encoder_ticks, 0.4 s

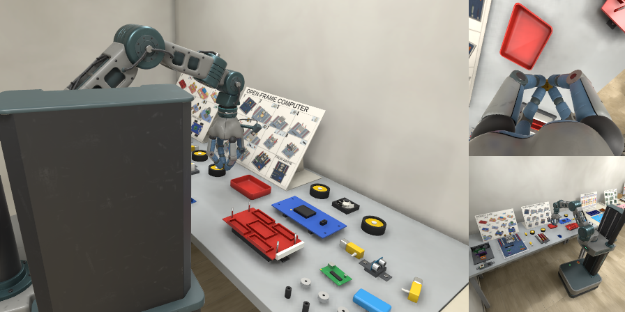R joints -22 100 42 76 0 62 -167, 305 -402 105, 0 0 -100, 5 100 0, 14, tips 0 -16 157, 17 0 157, 0 17 157, -16 0 157. Torso joints 589. Base. Camera -610 45 558, 82 -43 -39, -44 -89 5
1800,3191,2531,2910,2054,2752,153,14,0,-16,157,17,0,157,0,17,157,-16,0,157,589,0,0,2048

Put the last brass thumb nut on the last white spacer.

1800,3191,2531,2910,2054,2752,154,0,0,1,148,-7,0,142,0,-9,141,9,0,141,589,31,0,2052
